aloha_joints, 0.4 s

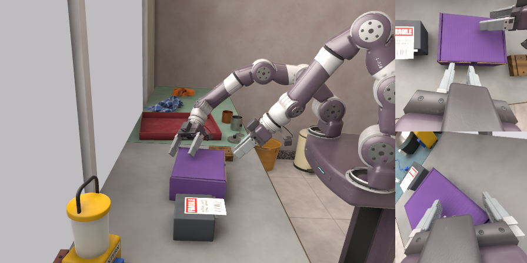R joints 4 45 29 59 -110 -52 83, 624 -59 93, 31 73 -61, 75 -58 -31, 94. L joints -26 2 18 131 -131 13 145, 425 56 167, 61 -10 -79, -16 -99 0, 30. Torso joints 606. Base. Camera 556 949 566, 1 -93 -36, -100 -4 6
[-0.451, 0.037, 0.315, 2.295, -2.287, 0.234, 2.529, 0.32, 0.065, 0.782, 0.510, 1.037, -1.915, -0.914, 1.454, 1.00, 0.606, 0.000, 0.000, 0.000]

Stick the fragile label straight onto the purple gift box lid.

[-0.382, 0.029, 0.316, 2.299, -2.358, 0.144, 2.459, 0.32, 0.081, 0.765, 0.491, 1.043, -1.941, -0.931, 1.483, 1.00, 0.606, 0.000, 0.000, 0.000]
